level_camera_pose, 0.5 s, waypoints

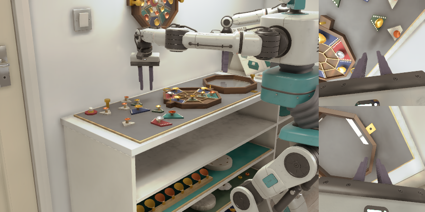R 356 476 2025, 0 100 0, -6 0 100, 27. L -64 480 1695, 2 98 22, -100 0 7, 32. Base. Camera 550, 0 32 95, 100 1 0
R589619756500600500494500600027 L484620674502598522400500507032 B500500500

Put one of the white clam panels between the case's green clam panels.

L461621665491593534404500473032
